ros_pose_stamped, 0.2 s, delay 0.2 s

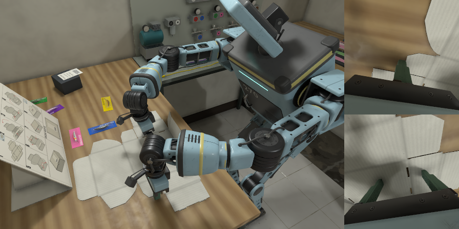R 598 -97 836, -19 0 -98, -2 -100 0, 104. L 680 173 833, 3 6 -100, -4 -100 -6, 0. Base. Camera 826 595 1550, -34 -69 -63, -90 44 -1
right_pose: {position: {x: 0.5980, y: -0.0975, z: 0.8362}, orientation: {x: -0.995, y: 0.008, z: 0.098, w: 0.002}}
right_gripper: {position: 0.1036}
left_pose: {position: {x: 0.6801, y: 0.1730, z: 0.8328}, orientation: {x: -0.999, y: 0.018, z: -0.014, w: 0.032}}
left_gripper: {position: 0.0000}
base: {forward: 0.0000, left: 0.0000, turn_left: 0.000}

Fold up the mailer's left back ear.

right_pose: {position: {x: 0.5963, y: -0.0989, z: 0.8183}, orientation: {x: -0.994, y: -0.003, z: 0.106, w: 0.003}}
right_gripper: {position: 0.1040}
left_pose: {position: {x: 0.6820, y: 0.1682, z: 0.8407}, orientation: {x: -1.000, y: 0.017, z: -0.013, w: 0.001}}
left_gripper: {position: 0.0001}
base: {forward: 0.0000, left: 0.0001, turn_left: 0.000}
